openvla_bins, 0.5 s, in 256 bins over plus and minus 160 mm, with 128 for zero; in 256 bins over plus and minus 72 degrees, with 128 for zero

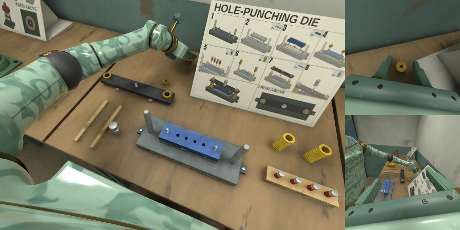R 383 -93 181, -91 -28 30, 35 -91 23, 110. L 69 -260 689, 61 -4 79, 61 66 -44, 50. Base. Camera 1331, 0 -55 -84

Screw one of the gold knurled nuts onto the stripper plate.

128 128 128 128 128 128 255 127 142 146 128 128 128 116 128 128 128
